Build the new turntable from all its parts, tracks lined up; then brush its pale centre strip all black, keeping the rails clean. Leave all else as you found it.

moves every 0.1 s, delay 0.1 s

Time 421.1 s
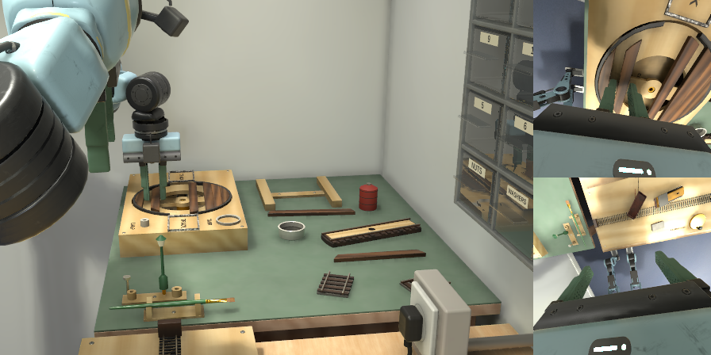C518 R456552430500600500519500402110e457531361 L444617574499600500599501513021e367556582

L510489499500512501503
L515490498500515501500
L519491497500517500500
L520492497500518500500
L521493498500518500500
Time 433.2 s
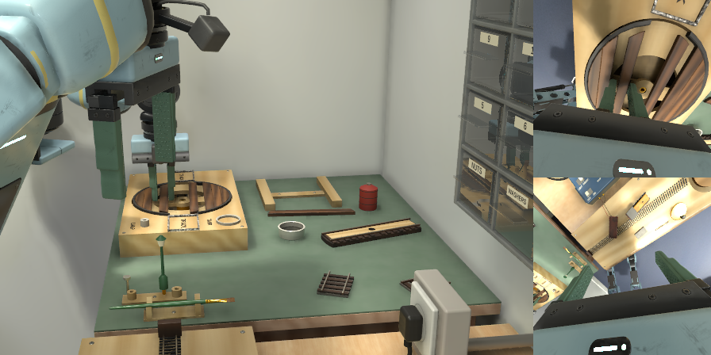C518 R471552411500600500477500403110e443531347 L448618576499600499599501513021e373555591

L511486500500493500500
L520486501500486500500
L528489502500482500500e530502510
L531493502500481501500e532504511
L533497502499481500500e534503509
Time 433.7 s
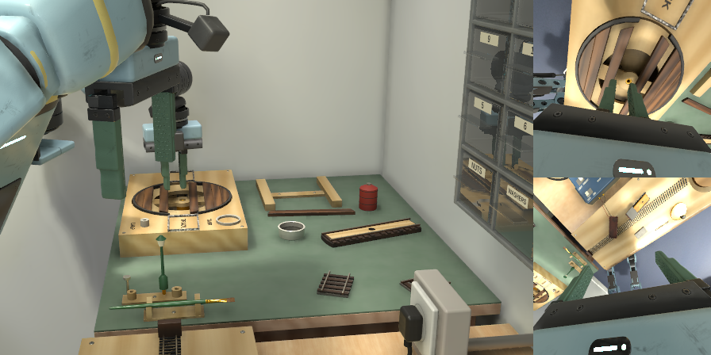C518 R471552411500600500477500403110e443531347 L455612576499600500595501531021e381554594

L535500502500481500503
L535502502500481500500
L536502502500481500500
L536503503500481500500
L536503503500481499500
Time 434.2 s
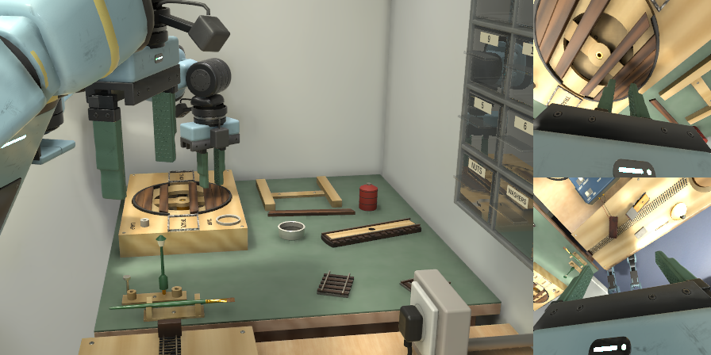C518 R471552411500600500477500403110e443531347 L474612577499600499578502563024e400554598

L536503502500481499500e534502499
L535503502500482500500e533504498
L535504502500482500500
L536503502500481499500
L536503502500481499500
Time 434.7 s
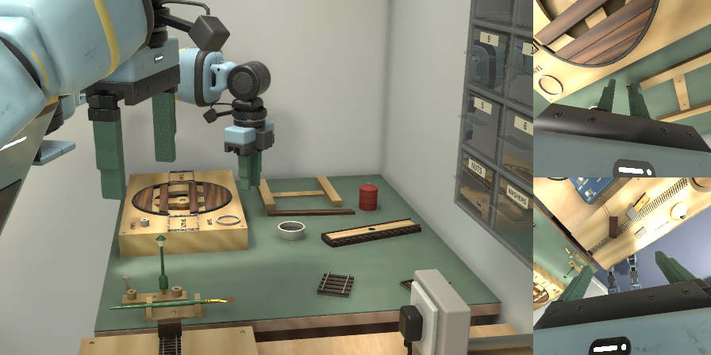C518 R471552411500600500477500403110e443531347 L494614579499600498551502586024e419555598

L536503503500481500503
L535505503500481500500
L534507502500481499500
L532510502500482499500
L528512502500483500500
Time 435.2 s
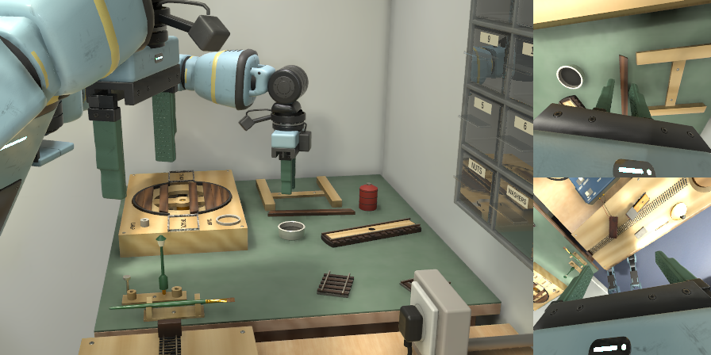C518 R471552411500600500477500403110e443531347 L513616581500600498517502598027e437555593

L520512501500488500500
L512509501500492499500
L506506501501495499500
L503504501
L502502500500499500500
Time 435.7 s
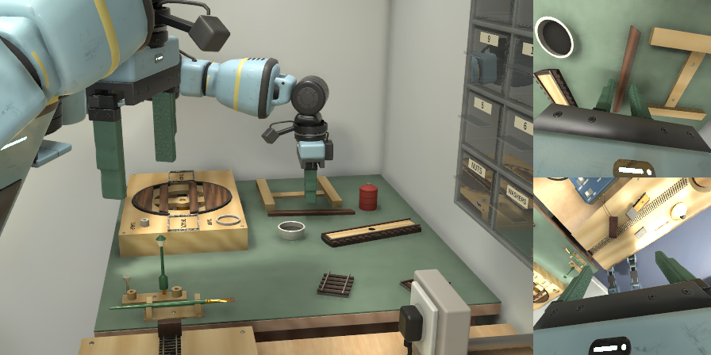C518 R471552411500600500477500403110e443531347 L523622581501600499496501600027e446556589

L502501500
hold
hold
hold
L499508501501500501500
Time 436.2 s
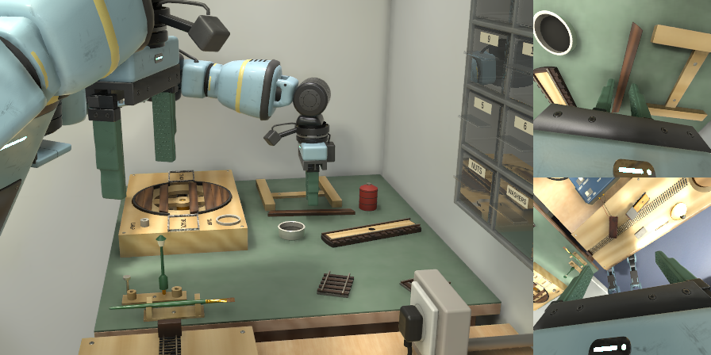C518 R471552411500600500477500403110e443531347 L523622581501600499495501600027e447557589

L499515501
L500516501501500501500
L500512501
L500506500
L500502499
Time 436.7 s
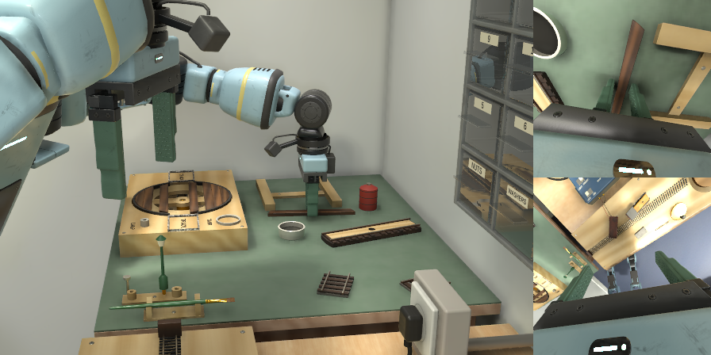C518 R471552411500600500477500403110e443531347 L523629582499600500495500600027e448558588

hold
L500500500500500500485
hold
hold
hold
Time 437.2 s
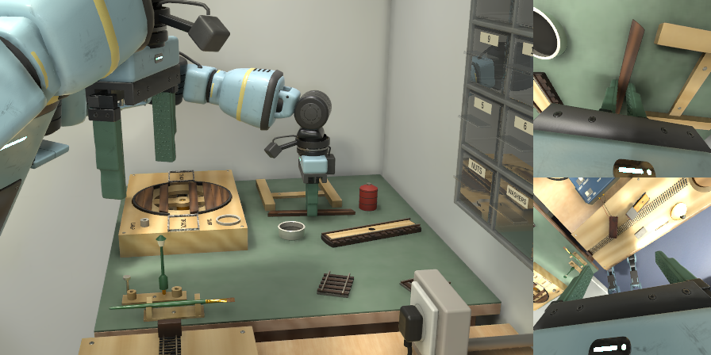C518 R471552411500600500477500403110e443531347 L523629582499600500495500600016e448558588

L500498500
L500495500500500500495
L500493500
L500492500
L500493500e499495501
hold
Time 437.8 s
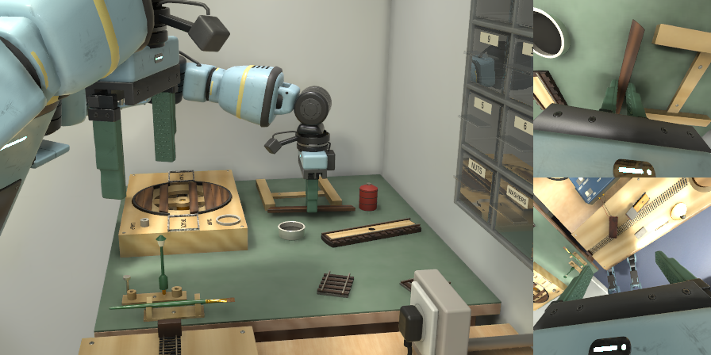C518 R471552411500600500477500403110e443532347 L523626582499600500495500600016e448557588

hold
hold
hold
L497495500500496500500
L494489499500492500500
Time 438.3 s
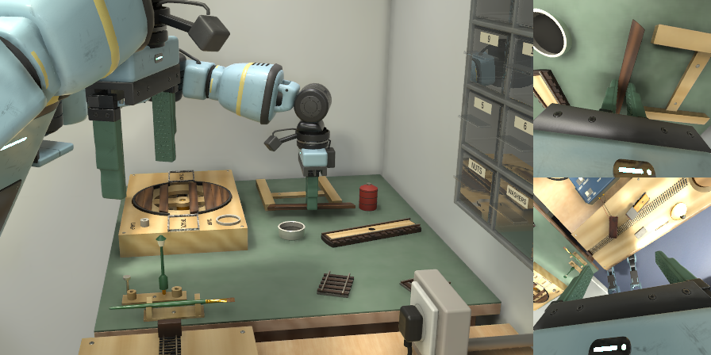C518 R471552411500600500477500403110e443532347 L523625582499600500494500600016e448556588

L489484499500487500500
L485482499499483500500
L481483499499481500500
L479486499500481501500
L477490499500482500500
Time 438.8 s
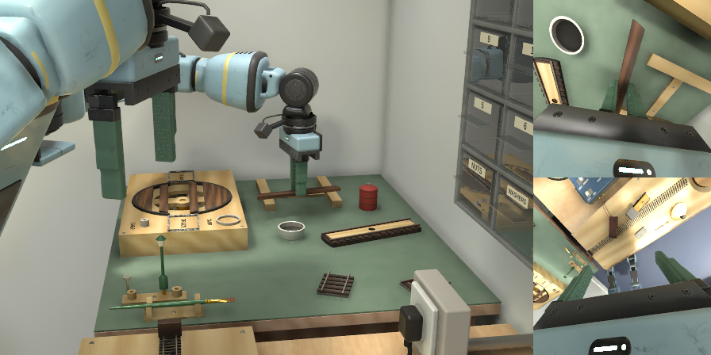C518 R471552411500600500477500403110e443532347 L515617581500600500466500594016e440555592

L475492498500482500500
L473495498499481500500
L472497498499481500500
L471499498499481501500
L471499498500481501500
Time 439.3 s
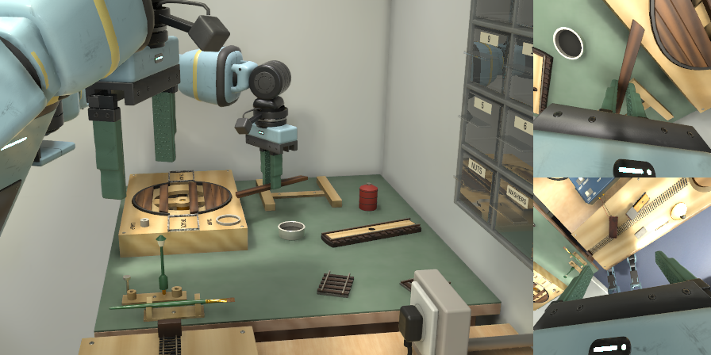C518 R471552411500600500477500403110e443532347 L501613580500600499436501577016e427555596

L471499498500481500500
L470499498500482500500
L471499498499482500500e472502503
L471499498499481501500e472504502
L471499498500481501500
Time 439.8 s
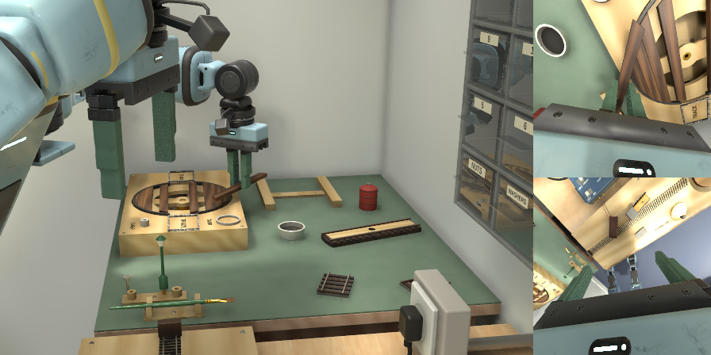C518 R471552411500600500477500403110e443531347 L485613579500600499413501549016e412555598

L470499498500482500500
L470499498500482500500
L471500499499481500500
L471500499499481500500e469501496
L471501498500482500500e470502495
